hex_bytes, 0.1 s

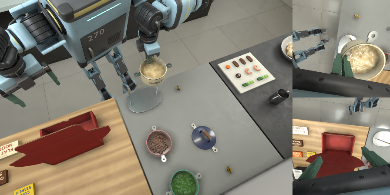R -347 478 283, 0 100 0, 74 0 67, 110. L 7 573 496, 0 100 0, 34 0 -94, 5. Base. Camera 817, -1 88 48, 100 1 0

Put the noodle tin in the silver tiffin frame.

8008008008008008000007557F08418107F07C3FF8800800800
